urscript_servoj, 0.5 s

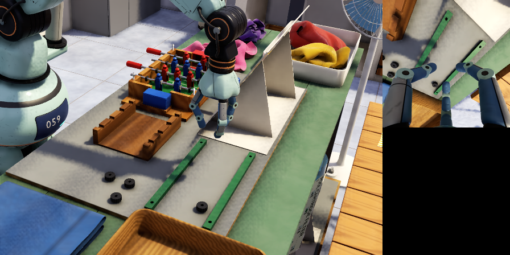R joints 4 34 77 0 60 -9, 567 -38 146, 0 -1 -100, 100 10 0, 45, tips 0 -30 147, 26 15 147, -27 15 147. Torso joints 230. Base. Camera 885 -962 726, -32 79 -52, 91 41 6
servoj([0.0620, 0.5912, 1.3367, 0.0021, 1.0473, -0.1614])
rq_move(174)
set_thumb([0.000, -0.030, 0.147])
set_index([0.026, 0.015, 0.147])
set_middle([-0.027, 0.015, 0.147])
set_torso([0.230])
set_base([0.000, 0.000, 0.0000])

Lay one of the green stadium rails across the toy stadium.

servoj([0.1254, 0.9511, 0.8387, 0.0180, 1.1867, -0.1322])
set_thumb([0.000, -0.031, 0.147])
set_base([0.000, 0.000, -0.0001])
